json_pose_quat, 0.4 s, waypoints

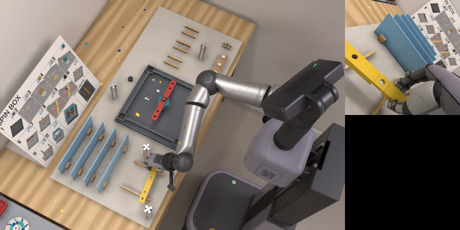R 405 159 92, 0 0 -100, 100 3 0, 16, tips 12 23 105, 20 51 106, 6 52 105, -8 34 51. Base. Camera 227 587 1608, 13 -40 -91, -90 -43 6
{"arm": {"position": [0.405, 0.159, 0.092], "rotation": [0.000, 0.697, 0.717, 0.000], "gripper": 0.016, "thumb": [0.012, 0.023, 0.105], "index": [0.020, 0.051, 0.106], "middle": [0.006, 0.052, 0.105], "ring": [-0.008, 0.034, 0.051]}, "base": [0.000, 0.000, 0.000]}

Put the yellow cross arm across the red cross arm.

{"arm": {"position": [0.431, 0.105, 0.162], "rotation": [0.000, 0.582, 0.813, 0.000], "gripper": 0.002, "thumb": [0.015, 0.048, 0.096], "index": [0.018, 0.037, 0.101], "middle": [0.005, 0.043, 0.101], "ring": [-0.008, 0.034, 0.049]}}
